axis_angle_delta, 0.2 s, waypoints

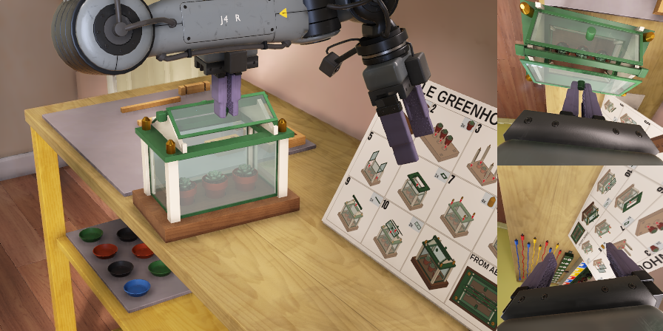R 405 -304 261, 32 -22 -92, 56 83 0, 94. L 194 1 213, -1 3 -100, 96 27 0, 12. Base. Camera -17 -1251 688, 18 89 -42, 98 -20 0

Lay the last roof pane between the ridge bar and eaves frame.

right position: 0.0 0.0 0.0; rotation: -0.19 0.74 0.64 0.7
left position: -0.1 0.1 -1.0; gripper: 0.0
base: 0.0 0.0 0.0
